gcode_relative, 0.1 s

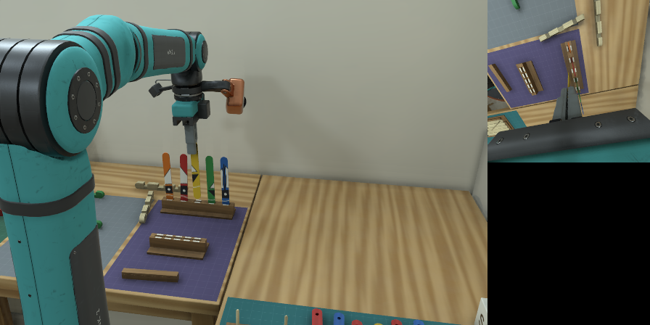R 600 -112 180, -1 -3 -100, 98 -18 0, 1. Camera -426 -215 594, 92 -2 -40, -1 -100 1

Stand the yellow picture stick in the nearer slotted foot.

G91 G1 X-20.5 Y-2.9 Z-1.0 A0.6 B0.1 C0.0 S0.0
